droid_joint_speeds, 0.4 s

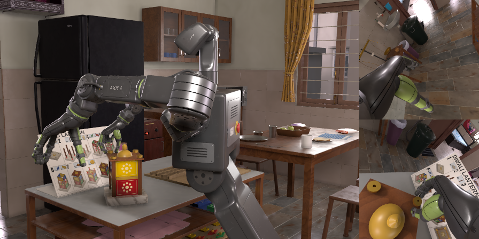R joints 113 61 -124 102 85 -40 22, 528 -282 210, -1 0 -100, 93 38 -1, 31, tips 15 24 125, 23 70 126, 7 70 125, -10 41 65, -22 39 60. L joints 57 119 -45 134 96 -56 26, 314 398 327, 1 0 -100, -100 0 -1, 96, tips 15 12 123, 21 -106 124, 4 -106 125, -13 -107 122, -28 -104 102. Torso joints 447. Base. Camera -313 1326 574, 31 -94 -12, -95 -31 1

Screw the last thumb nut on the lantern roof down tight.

[-0.50, -0.04, 0.61, -0.58, 1.27, -0.43, -2.34, 0.67, 0.000, 0.000, 0.000, 0.000, 0.000, 0.000, 0.000, 0.000, 0.000, 0.000, 0.000, 0.000, 0.000, 0.000, 0.000, 0.00, 0.00, -0.01, 0.00, 0.00, 0.01, 0.00, 0.00, 0.000, 0.000, 0.000, 0.000, 0.000, 0.000, 0.000, 0.000, 0.000, 0.000, 0.000, 0.000, 0.000, 0.000, 0.000, 0.002, 0.000, 0.000, 0.000]
